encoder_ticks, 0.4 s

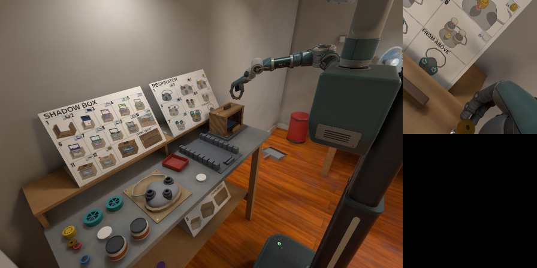R joints 105 68 -113 95 -103 46 -151, 604 -337 1037, 1 0 -100, 100 8 1, 18, tips 15 31 124, 24 64 125, 7 64 125, -10 42 56, -22 41 51. Torso joints 754. Base. Camera 24 702 1447, 56 -66 -50, -77 -63 -4
3245,2822,759,3127,880,2569,329,18,15,31,124,24,64,125,7,64,125,-10,42,56,-22,41,51,754,0,0,2048

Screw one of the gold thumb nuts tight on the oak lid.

3249,2823,750,3119,886,2563,318,3,16,43,120,23,56,123,6,59,123,-11,42,56,-21,41,52,753,0,0,2048
